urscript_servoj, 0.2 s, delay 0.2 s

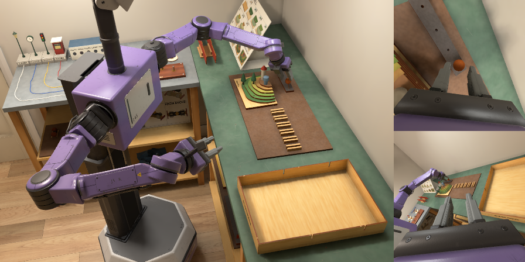R joints 130 81 62 109 141 59 -52, 504 -215 1215, 32 90 -30, 81 -42 -40, 30. L joints 94 76 74 77 52 73 69, 562 614 934, 31 32 -90, 95 -19 26, 38. Torso joints 769. Base. Camera 832 -1015 2053, -32 67 -67, 92 38 -6
servoj([2.2770, 1.4153, 1.0804, 1.9099, 2.4661, 1.0254, -0.9030]) # right
rq_move(175) # right
servoj([1.6453, 1.3207, 1.2925, 1.3368, 0.9079, 1.2690, 1.2100]) # left
rq_move(152) # left
set_torso([0.769])
set_base([0.000, 0.000, 0.0000])

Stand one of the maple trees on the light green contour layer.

servoj([1.5840, 1.2887, 1.2811, 1.2810, 0.9327, 1.1558, 1.2746]) # left
